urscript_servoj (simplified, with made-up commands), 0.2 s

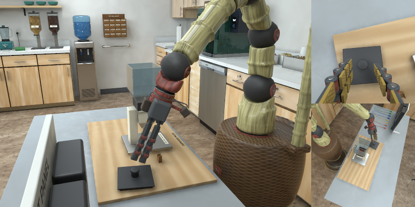R joints -28 4 31 93 -24 36 55, 607 234 112, 38 -6 -92, -17 -99 0, 46. Torso joints 99. Camera 744 945 496, -24 -92 -31, -97 26 -1
servoj([-0.4902, 0.0725, 0.5363, 1.6254, -0.4155, 0.6243, 0.9677])
rq_move(166)
set_torso([0.099])

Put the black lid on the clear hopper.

servoj([-0.4915, 0.0807, 0.5473, 1.6251, -0.4270, 0.6081, 0.9833])
